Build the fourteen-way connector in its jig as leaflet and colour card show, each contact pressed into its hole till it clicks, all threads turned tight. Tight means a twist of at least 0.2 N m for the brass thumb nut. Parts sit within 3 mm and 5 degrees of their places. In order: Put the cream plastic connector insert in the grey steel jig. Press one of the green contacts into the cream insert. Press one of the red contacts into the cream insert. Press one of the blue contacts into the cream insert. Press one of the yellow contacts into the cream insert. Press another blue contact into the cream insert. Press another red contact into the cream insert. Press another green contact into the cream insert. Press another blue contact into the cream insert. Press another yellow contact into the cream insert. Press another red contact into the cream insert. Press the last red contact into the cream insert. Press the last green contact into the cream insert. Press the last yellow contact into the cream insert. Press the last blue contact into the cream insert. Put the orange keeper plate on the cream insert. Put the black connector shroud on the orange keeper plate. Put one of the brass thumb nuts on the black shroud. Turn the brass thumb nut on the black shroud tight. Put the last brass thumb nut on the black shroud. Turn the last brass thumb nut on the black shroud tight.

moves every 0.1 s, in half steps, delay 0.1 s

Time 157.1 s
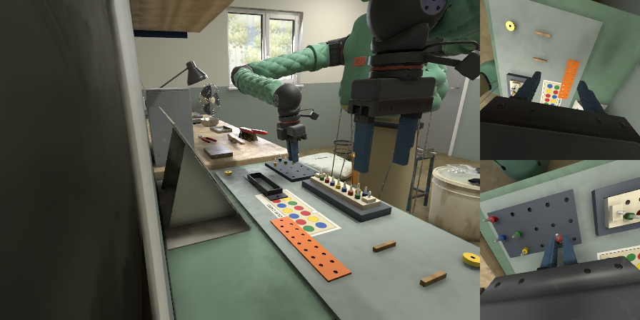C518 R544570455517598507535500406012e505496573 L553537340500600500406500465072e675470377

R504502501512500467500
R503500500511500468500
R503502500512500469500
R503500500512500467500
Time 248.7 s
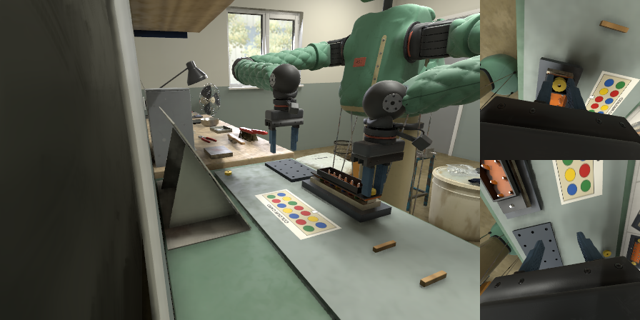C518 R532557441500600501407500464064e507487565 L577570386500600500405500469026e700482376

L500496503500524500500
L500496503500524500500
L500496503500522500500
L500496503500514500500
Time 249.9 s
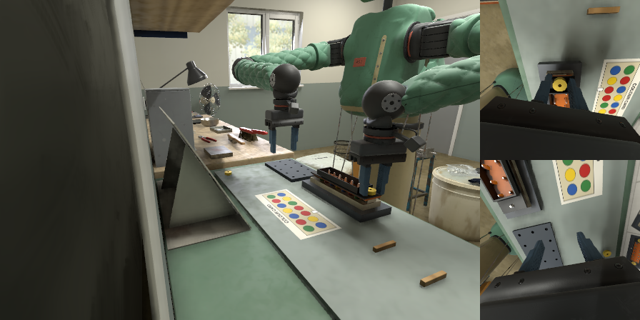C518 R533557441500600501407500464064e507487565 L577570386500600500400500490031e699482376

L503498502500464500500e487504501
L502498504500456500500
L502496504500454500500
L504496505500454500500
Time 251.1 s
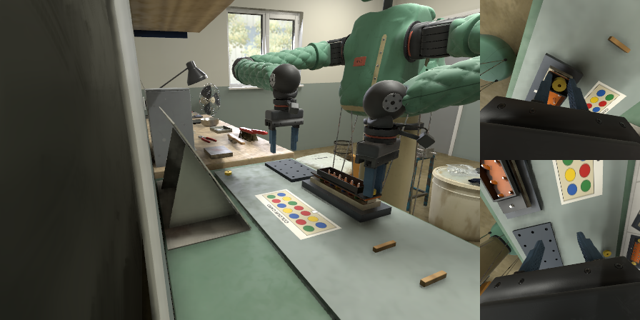C518 R532557441500600501407500464064e507487565 L578570387500600500419500441025e700482376

hold
hold
L500498503500510500500e481496499
L500498503500520500500e486498499
L500498503500526500500
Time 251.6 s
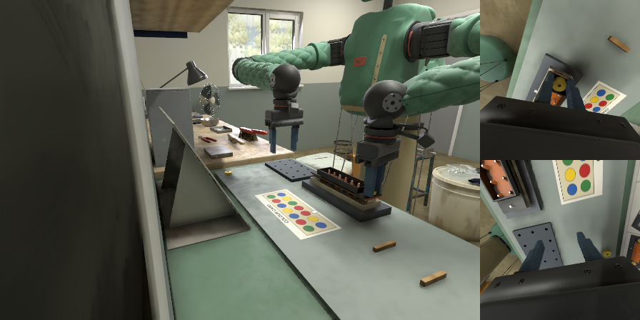C518 R533557441500600501407500464064e507487565 L578570386500600500417500444024e700481376

L500496503500524500500
L500496503500518500500
L500496503500514500500
L500496503500512500500
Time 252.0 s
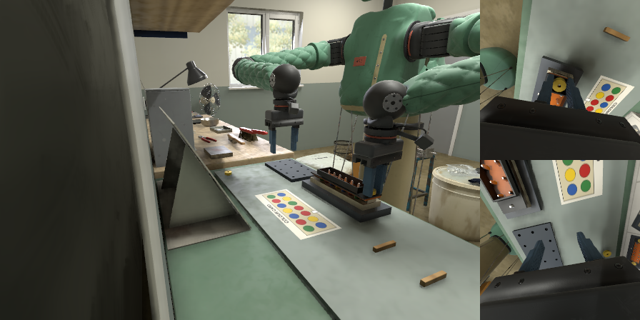C518 R533557441500600501407500464064e507487565 L578570386500600500410500457025e700481376

L499496504500510500500
L501496506500510500500
L501496506500510500500
L501498506500510500500
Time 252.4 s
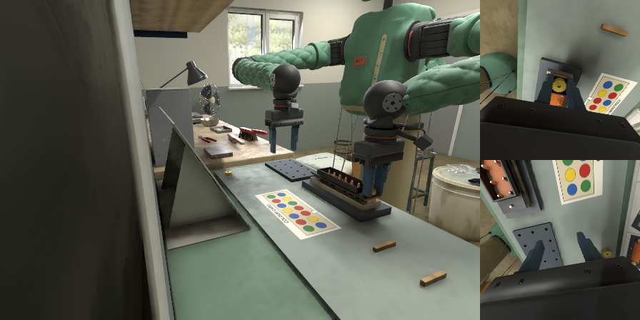C518 R532557441500600501407500464064e507487565 L577570386500600500407500462025e700481376

L501496506500510500500
L501496506500510500500
L501498506500510500500
L500498507500510500500
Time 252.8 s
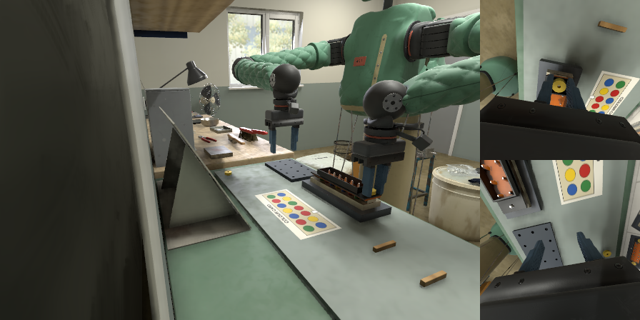C518 R532557441500600501407500464064e507487565 L577570386500600499405500468026e700481376

L500498507500510500500
L500498507503516500500
L500498507503522500500
L500496507500518500500
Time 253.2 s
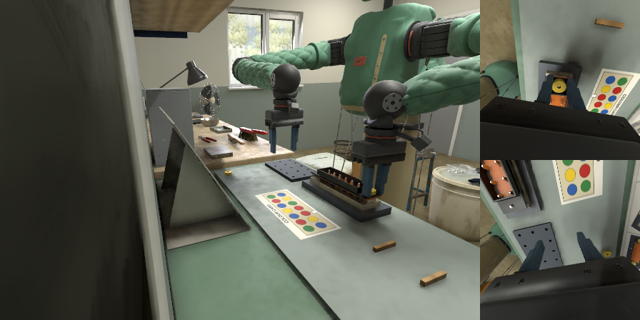C518 R533557441500600501407500464064e507487565 L577570386500600500403500475026e700481376

L500496510500514500500
L500498510502510501500
L500498510503508500500
L502496511503510500500
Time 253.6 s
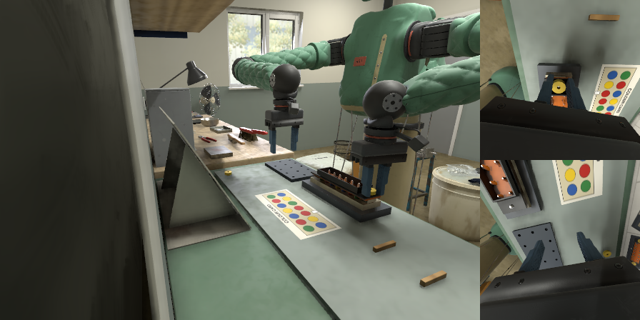C518 R533557441500600501407500464064e507487565 L577570385500600499401499485025e700481376

L501496513501510498500
L501498513
L501498513
hold
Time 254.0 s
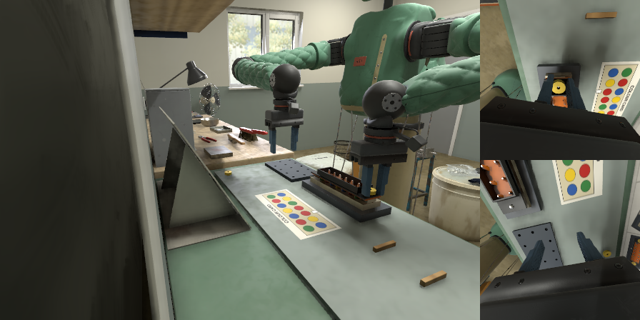C518 R533557441500600501407500464064e507487565 L577570385500600499401500489025e699481376

hold
L500496503500500500500
hold
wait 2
L500496503500500500500
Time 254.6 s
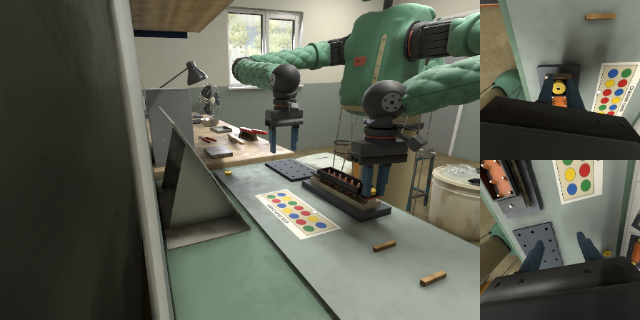C518 R532557441500600501407500465064e507487565 L577570385500600498401500489024e699481376

hold
hold
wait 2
L501496506500500500510
L501496506500500500509
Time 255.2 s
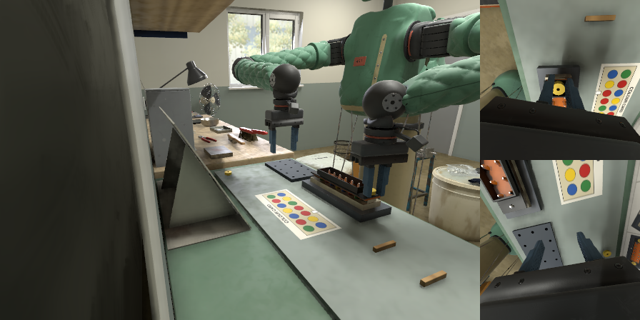C518 R532557441500600501407500464064e507487565 L577570384501600498401500489022e699481376

hold
hold
hold
hold
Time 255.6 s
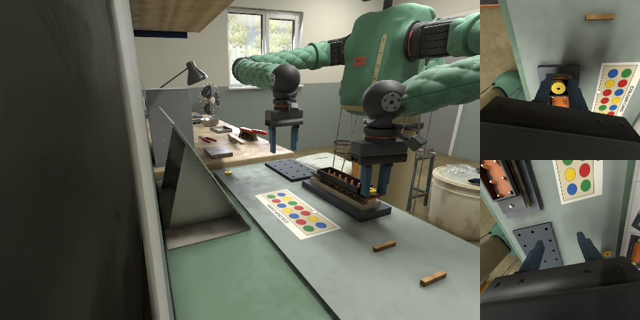C518 R532557441500600501407500465064e507487565 L577570385501600498401500489031e699481376

L501498506503490502500
L502498514504472501500
L503498517503460500500
L502496511500454500500
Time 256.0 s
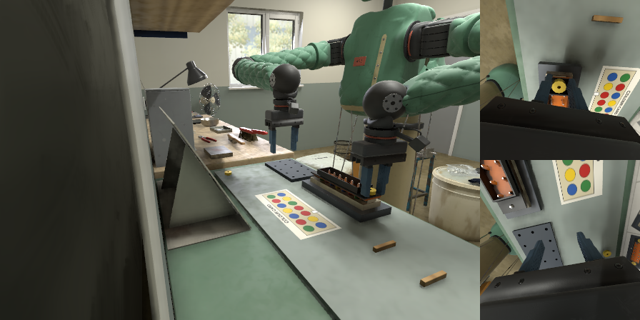C518 R533557441500600501407500464064e507487565 L577570386500600500404500472031e700482376

L504496505499452502500
L503496502500454500500
L502496504500466500500
L500496503500484500500
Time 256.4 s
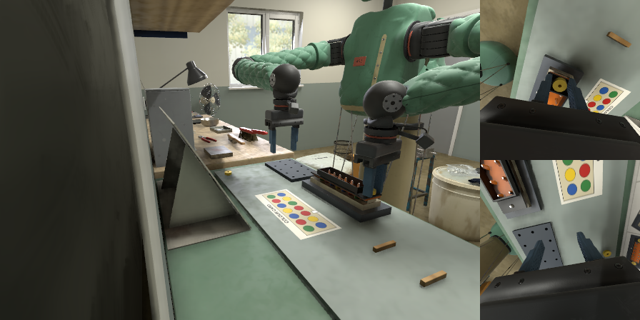C518 R532557441500600501407500464064e507487565 L578570387500600500418500443031e701483376

L500496503500496500469
hold
hold
hold
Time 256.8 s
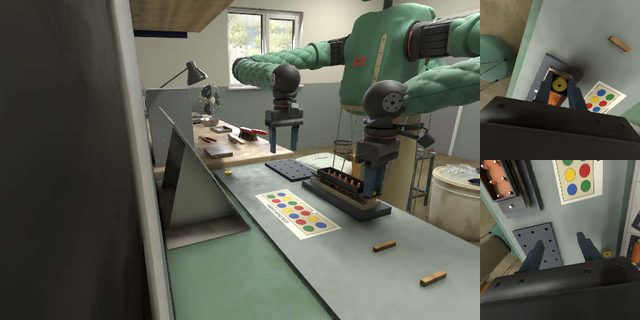C518 R532557441500600501407500464064e507487565 L578570387500600500419500441024e701483376

hold
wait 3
L502498504500510500500e483502500
L500498503500520500500e486498499
L500498503500524500500
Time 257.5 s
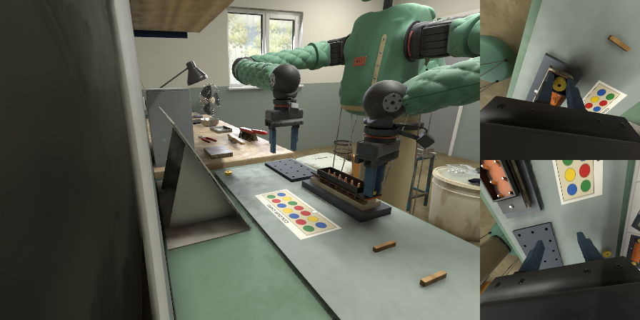C518 R532557441500600501407500464064e507487565 L578570387500600500417500445024e700482376

L500498503500524500500
L500496503500496500500
hold
hold
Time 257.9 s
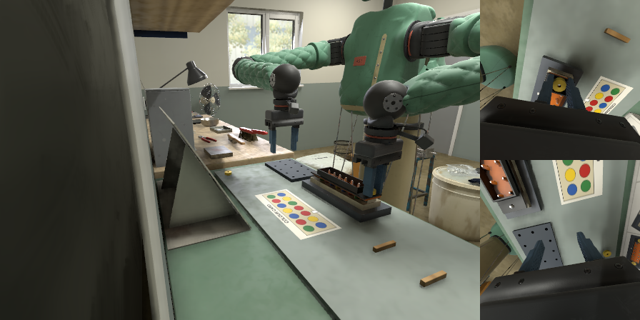C518 R533557441500600501407500464064e507487565 L578570386500600500414500449024e700483376

hold
hold
L499496504500508500500
L499496504500516500500
L499496504500514500500
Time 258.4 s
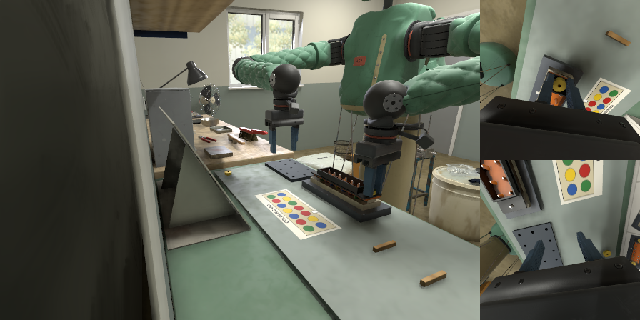C518 R533557441500600501407500464064e507487565 L578570386500600500413500451024e700483376

hold
hold
R483498513500498500480 L499496504500504500510
R461502524500494500500 L499494504500502500506
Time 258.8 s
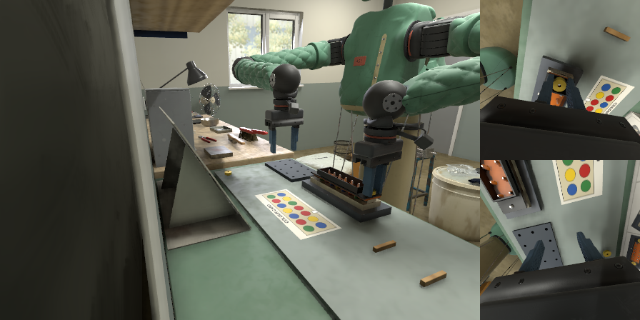C518 R532557441500600501407500464064e507487566 L577570386500600500411500454025e700483376

R435506535500490500500 L499480504
R418508542498488499500 L499462502
R409508548498486499500 L489448495
R405508550500486500500 L473442486
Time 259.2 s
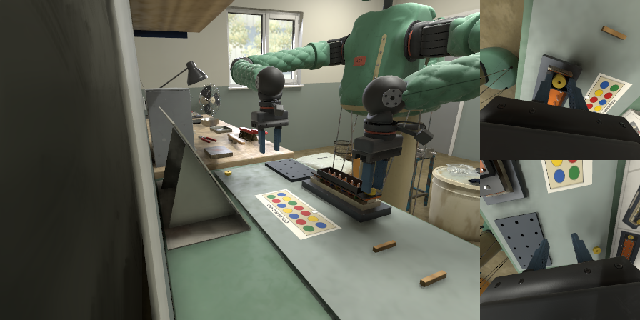C518 R517559449500600500410501457044e503487576 L577565386500600500411500455031e700481376

R404510547499486502500 L449458471e441492500
R403512549499486502500 L431476455e420498502
R410514546500486500500 L421488453e408506505
R417518544500488500500 L419492452e405508508
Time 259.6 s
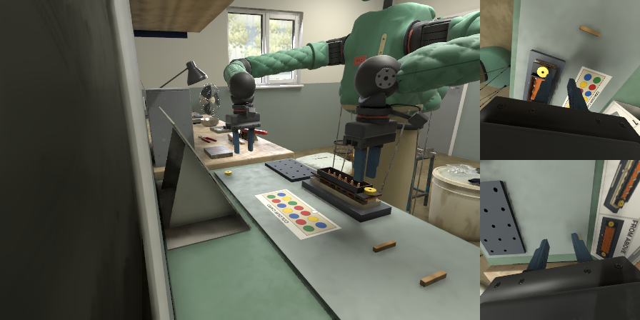C518 R496562459500600500415500447044e501487586 L565558378500600501411500455031e687479376

R446528530500492500500 L427490457
R469542519500496500500 L436488462
R491544509 L454490472
R499538504 L468492479
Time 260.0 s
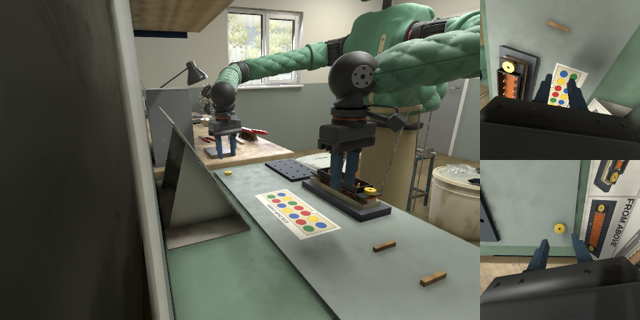C518 R485570464501600500418501443044e501491588 L549557369500600501411501455031e674479378

R503520502499500502500 L484494491
hold
R500498503
hold
